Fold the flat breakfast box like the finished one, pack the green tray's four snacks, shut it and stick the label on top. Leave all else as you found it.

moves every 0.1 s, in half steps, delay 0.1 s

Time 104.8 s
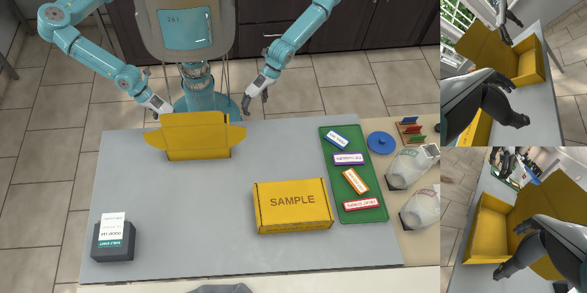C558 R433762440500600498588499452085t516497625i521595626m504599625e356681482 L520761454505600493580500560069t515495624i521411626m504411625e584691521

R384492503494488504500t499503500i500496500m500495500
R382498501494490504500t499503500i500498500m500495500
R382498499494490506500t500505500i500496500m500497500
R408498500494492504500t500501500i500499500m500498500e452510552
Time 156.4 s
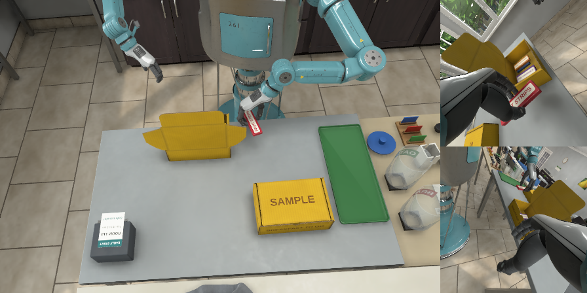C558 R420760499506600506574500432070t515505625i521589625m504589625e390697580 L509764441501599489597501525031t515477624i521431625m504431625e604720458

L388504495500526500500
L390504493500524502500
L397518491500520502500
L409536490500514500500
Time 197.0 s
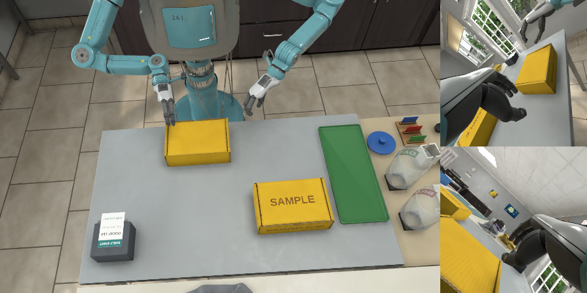C558 R441757432510570430511429430029t516525624i521569625m504569625e362736501 L521758455485598487570520568039t515481625i521426625m504426625e590706532

R447516410482512497500t500503500i500497500m500499500e498496498 L561504594512514492500
R445516410482512497500t501512497i500492498m500496499e506498494 L561506594512514492500
R447516412482512497500t500501500i500499500m500499500e512502492 L561504594512512492500
R454514427484510499500t499496501i500503501e516504491 L559504594512512494500
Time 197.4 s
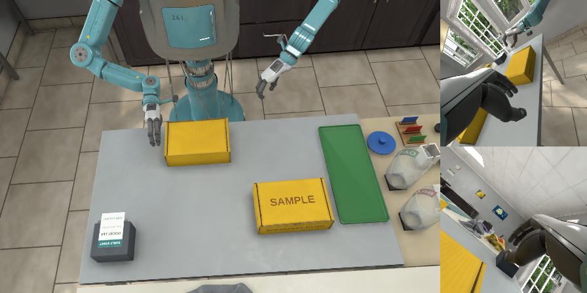C558 R429760413505561421504421439018t516532623i521563624m504567625e363735500 L533759475489599496577511562039t515481625i521426625m504426625e594694549

R473506459m500502501 L561504594512512494500
R492500488 L561506594512514492500
Rt500499500 L559504594512514492500
L549504580510510494500
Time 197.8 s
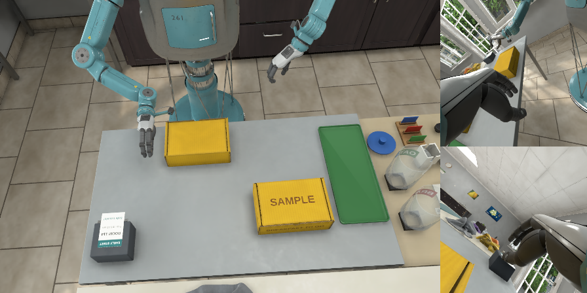C558 R426761407503557418503418443028t515525624i521568626m504568625e364736499 L546760495494600504583503556039t515481625i521426625m504426625e594682563

L529502543506506498500
hold
hold
hold
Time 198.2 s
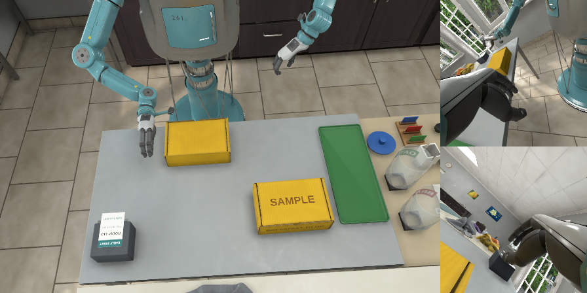C558 R426761407503558418503418442028t515525624i521568626m504568625e364736500 L550760500495600507585501553039t515481625i521426625m504426625e593679567

R500500500 L500500500
hold
B502499500
B508493500
B519484500
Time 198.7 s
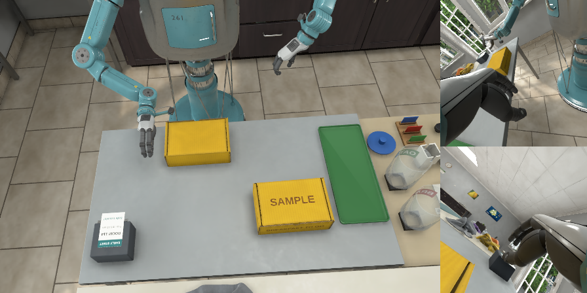C558 R426761407503558418503418443028t515525624i521568626m504568625e364736499 L550760500495600507585501553039t515481625i521426625m504426625e593679567

R496504496500500498500 B530474500
B538466500
R498502498 B542462500
B544461500
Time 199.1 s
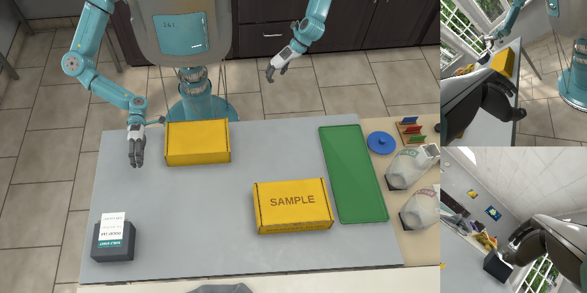C558 R416761395503557418502418443028t515525624i521568626m504568625e355736487 L540760488495600507585501553039t515481625i521426625m504426625e583679555

B542462500
B538466500
B531473500
B521482500
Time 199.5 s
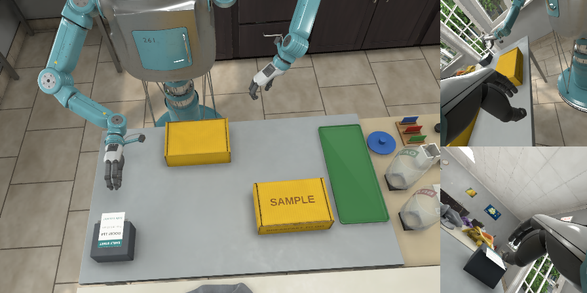C558 R400761376503558418502418442028t515525624i521568626m504568625e339736468 L524760469495600507585500553039t515481625i521426625m504426625e567679535

B509491500
hold
hold
hold
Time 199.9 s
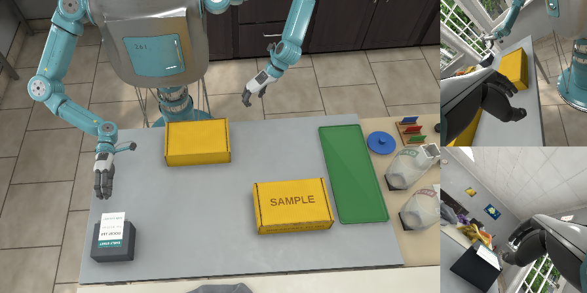C558 R395761370503557418502418443028t515525624i521568626m504568625e334736463 L519760463495600507585500553039t515481625i521426625m504426625e562679530

hold
hold
hold
R502528498
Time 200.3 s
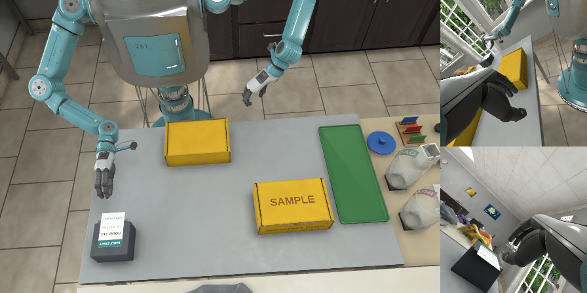C558 R396761370503557418502418443028t515525624i521568626m504568625e334736463 L519760463495600507585500553039t515481625i521426625m504426625e562679530

R504556494
R504564490
R503552482
R501536474
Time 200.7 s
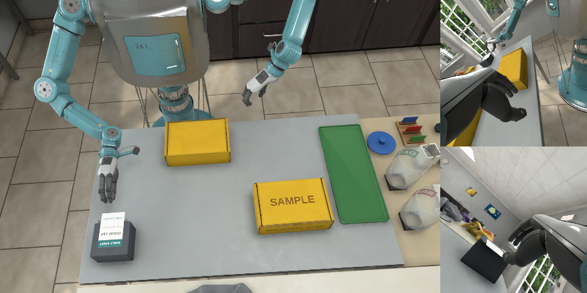C558 R396770369503557418502418443028t515525624i521568626m504568625e338739463 L519760463495600507585500553039t515481625i521426625m504426625e562679530

R501522466
R501510464
R501504466e525490479
R501500466
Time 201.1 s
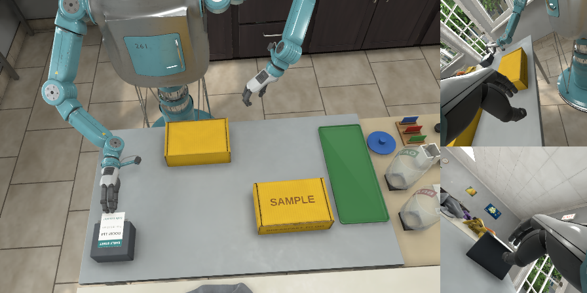C558 R397776362503557418502418443028t515525624i521568626m504568625e345740460 L519760463495600507585500553039t515481625i521426625m504426625e562679530

R501498468
R501500482
hold
R500500500
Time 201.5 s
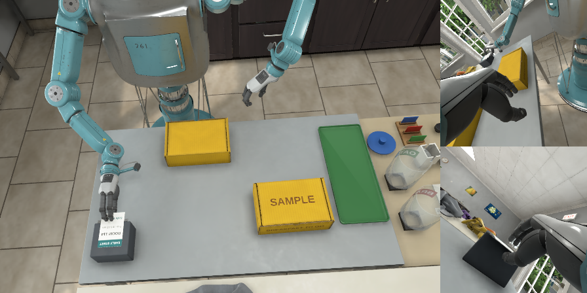C558 R397776357503557418502418443028t515525624i521568626m504568625e348739458 L519760463495600507585500553039t515481625i521426625m504426625e562679530

Rt500503500i500496500m500497500
Rt500505500i500494500m500495500
Rt500505500i500494500m500495500
Rt500505500i500494500m500494500
Rt500504500i500494500m500494500
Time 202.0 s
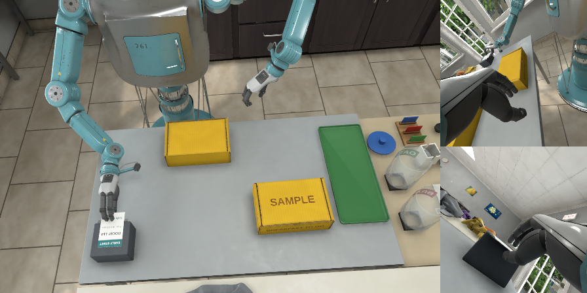C558 R397776357503557418502418443019t515529624i521563626m504564626e348739458 L519760463495600507585501553039t515481625i521426625m504426625e562679530

Rt500504500i500494500m500494500
Rt500504500i500493500m500494500
Rt500504500i500493500m500494500
Rt500505500m500494499
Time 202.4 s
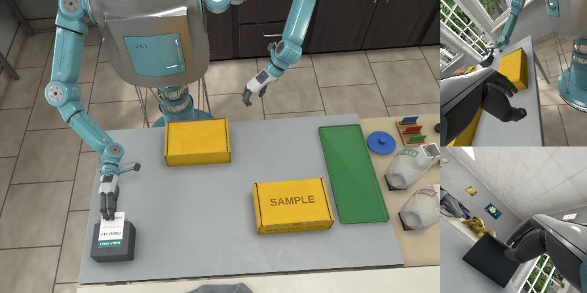C558 R397776357503557418502418443007t515534624i521556626m504557626e348739458 L519760463495600507585501553039t515481625i521426625m504426625e562679530

Rt500505500i500497499
Rt500504499i500494498m500499499
Rt501508496i499491496m500498498
Rt501512495i499488495m500496497
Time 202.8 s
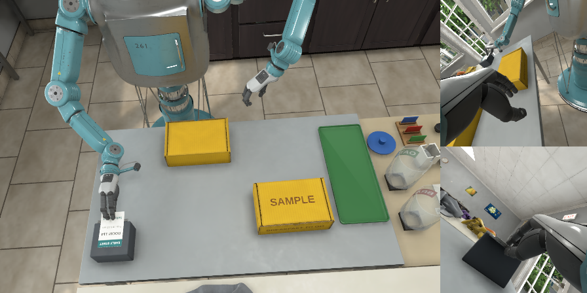C558 R397775357503557418502418443001t515537625i521553626m504553626e348739458 L519760463495600507585501553039t515481625i521426625m504426625e562679530

hold
Rm501497499
R500500502t501510497
hold
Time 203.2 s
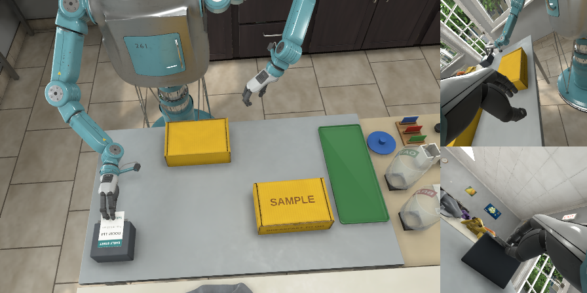C558 R397775356503557418502418443000t516539623i522552626m504552624e348739458 L519760463495600507585501553039t515481625i521426625m504426625e562679530

R502500500
R502498500
R502496500
R500496500
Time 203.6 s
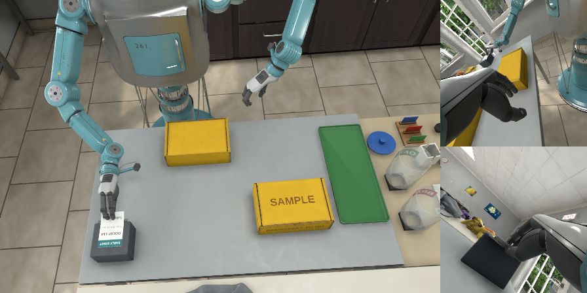C558 R397775356503557418502418443000t516539624i522551626m505552625e348739458 L519760463495600507585501553039t515481625i521426625m504426625e562679530

R500496498
R500494498
R502488500
R502480500
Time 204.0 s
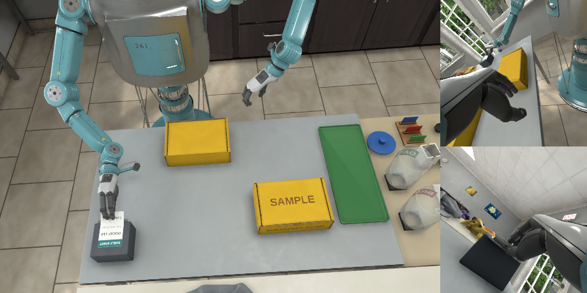C558 R397774356503557418502418443000t516540624i522551626m505552625e348738457 L519760463495600507585501553039t515481625i521426625m504426625e562679530

R500472502
R500470502
R498468504m500496498
R500464506
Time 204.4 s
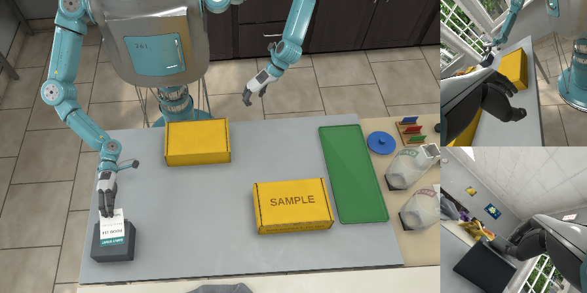C558 R397768356503557418502418443000t516540623i522550625m505553625e344736457 L519760463495600507585501553039t515481625i521426625m504426625e562679530

R500460508
R500458510
R499454516502500500500e472480497
R499446520504500500500e468474497
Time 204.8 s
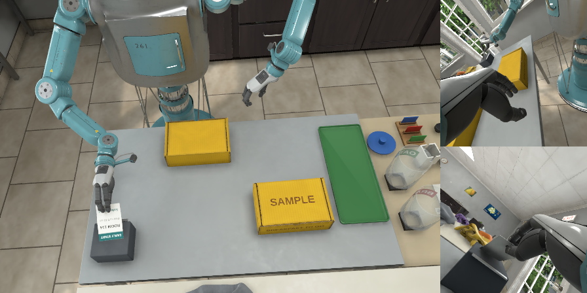C558 R397761358503557418502418443000t516540623i522550625m505552625e341735458 L519760463495600507585501553039t515481625i521426625m504426625e562679530

R499438526506500500500e466472499
R499438528508500500500e468474499
R499460518
R500486506
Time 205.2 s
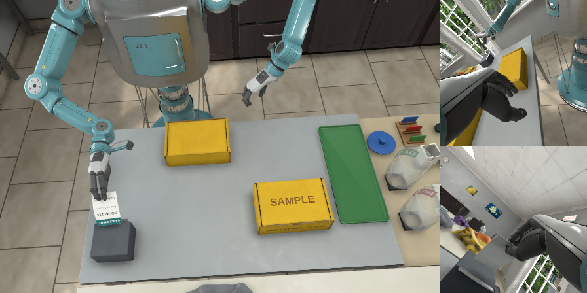C558 R397749363503561421502421439000t516540623i522550625m505552625e334729457 L519760463495600507585501553039t515481625i521426625m504426625e562679530

hold
Rt502510496
hold
R524500511 L491498478498500502500t500498500i500501500
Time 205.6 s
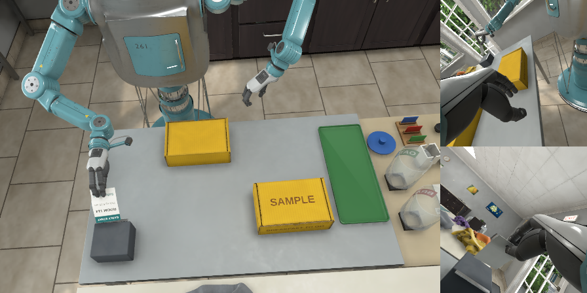C558 R397747364503561421502421439000t516540623i522550625m505552625e333729457 L519760463495600507585501553039t515481625i521426625m504426625e562679530

R565500532498500500500 L474496439494502506500t500492499i500504500m500502500
R599500547e558524486 L461494409492504510500t500498500i500501500m500500501
R608502551498500500500e571524484 L457492399492504510500t500492499i500505499m500502500
R608500549e578524486 L455490397490502510500t500503500i500499500m500501500
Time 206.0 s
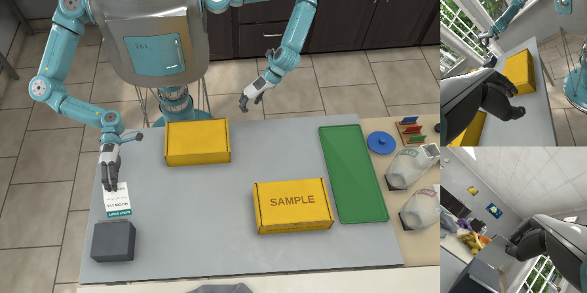C558 R408747370503561421502421439000t516540623i522550625m505552625e340732456 L514759452491600504585505552033t515476624i521428625m504427625e564686522

R606502551498500500500e582526493 L455490399490502510500
R606498551e586524495 L457492399490502510500
R608500551498500500500e590520499 L457492399490504510500
R606500551498500500500e594516503 L457492399488504512500
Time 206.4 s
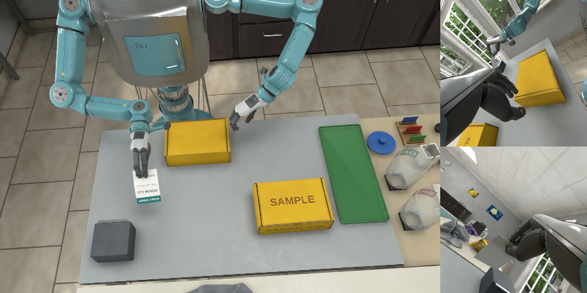C558 R433747382503559420502420441000t516540623i522550625m505552625e362738454 L504757428483599497586516549036t515478624i521428625m504427625e561702500

R606498551496498500500e596510509 L455492399488502512500
R606500551e598504511 L455492399490502510500
R606500551498500500500e602488507 L457492399490502510500
R583500541498500500500e580484505 L457492399490502510500
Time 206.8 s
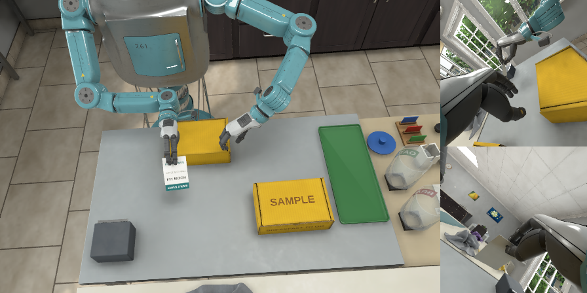C558 R453747391504558419502418442000t516540623i522550625m505552625e377739455 L496755409476597491585525546036t515479624i521428625m504427625e555709487

R541498519 L457492401490502510500
R508500504 L464494421490502508500
L481496459
hold
